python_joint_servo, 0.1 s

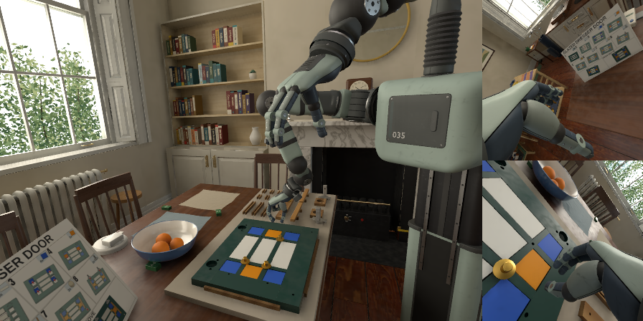R joints 102 27 1 130 37 60 49, 303 -374 89, 1 2 -100, 65 -76 -1, 21, tips 13 21 105, 20 55 105, 6 55 105, -8 35 50. L joints 157 0 30 95 29 -25 3, 554 71 484, 0 0 -100, -100 0 0, 81, tips 13 10 103, 18 -89 104, 3 -89 105, -11 -90 102. Torso joints 825. Base. Camera 802 386 539, -42 -88 -23, -90 44 -6
right.servo_j([1.773, 0.475, 0.016, 2.266, 0.648, 1.046, 0.860])
right.gripper.move(0.021)
right.move_thumb(0.013, 0.021, 0.105)
right.move_index(0.020, 0.055, 0.105)
right.move_middle(0.006, 0.055, 0.105)
right.move_ring(-0.008, 0.035, 0.050)
left.servo_j([2.739, 0.002, 0.528, 1.666, 0.504, -0.440, 0.052])
left.gripper.move(0.081)
left.move_thumb(0.013, 0.010, 0.103)
left.move_index(0.018, -0.089, 0.104)
left.move_middle(0.003, -0.089, 0.105)
left.move_ring(-0.011, -0.090, 0.102)
torso.move(0.825)
base.move(0.000, 0.000, 0.000)

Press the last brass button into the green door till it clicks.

right.servo_j([1.866, 0.601, -0.252, 2.270, 0.112, 1.080, 0.340])
right.gripper.move(0.022)
right.move_thumb(0.013, 0.022, 0.104)
right.move_index(0.020, 0.057, 0.105)
right.move_middle(0.006, 0.056, 0.105)
right.move_ring(-0.008, 0.035, 0.053)
left.servo_j([2.741, 0.002, 0.528, 1.663, 0.505, -0.444, 0.050])
torso.move(0.823)
